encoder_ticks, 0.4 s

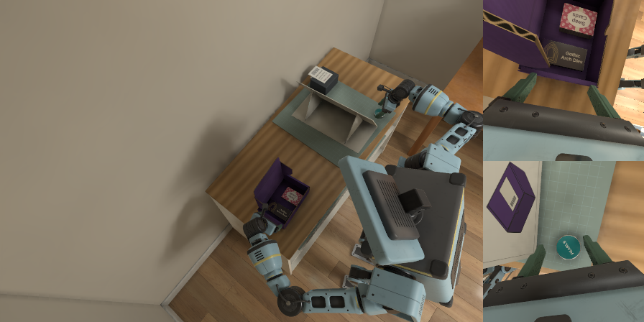R joints 136 124 -115 102 85 -69 -25, 254 -666 57, 34 3 -94, 7 -100 -1, 74. L joints 92 30 -71 77 94 -79 -59, 560 105 78, -9 -46 -88, -98 19 0, 100. Torso joints 438. Base. Camera 307 429 1562, 31 -34 -89, -90 -41 -16
3591,3463,738,3204,3016,1268,1762,74,3091,2388,1241,2930,3119,1155,1377,100,438,0,0,2048

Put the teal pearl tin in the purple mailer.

3611,3462,664,3162,3010,1327,1728,71,3088,2385,1233,2928,3108,1160,1378,100,438,0,0,2048
